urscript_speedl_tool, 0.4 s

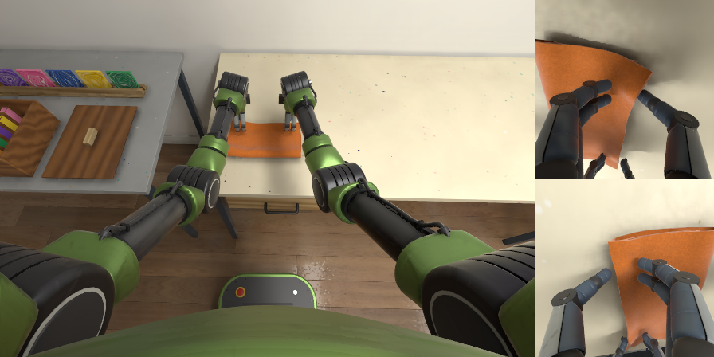R 84 763 623, 0 100 -9, -4 -9 -100, 35, tips 0 -27 145, 12 26 146, -12 26 147. L -103 764 623, 0 100 -9, -6 9 99, 35, tips 0 27 145, 12 -26 146, -12 -26 146. Base. Head 0 63. Camera 1602, 0 89 45, 100 0 0

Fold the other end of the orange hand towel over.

speedl(in_tool([-0.001, -0.006, -0.006, 0.22, -0.01, 0.00]), a=5) # right
rq_move(186) # right
set_thumb([0.000, 0.000, 0.000]) # right
set_index([0.000, 0.000, 0.000]) # right
set_middle([0.000, 0.000, 0.000]) # right
speedl(in_tool([-0.002, 0.005, -0.007, -0.22, -0.01, 0.00]), a=5) # left
rq_move(185) # left
set_thumb([0.000, 0.000, 0.000]) # left
set_index([0.000, 0.000, 0.000]) # left
set_middle([0.000, 0.000, 0.000]) # left
set_base([0.000, 0.000, 0.000])
set_head([0.00, 0.00])
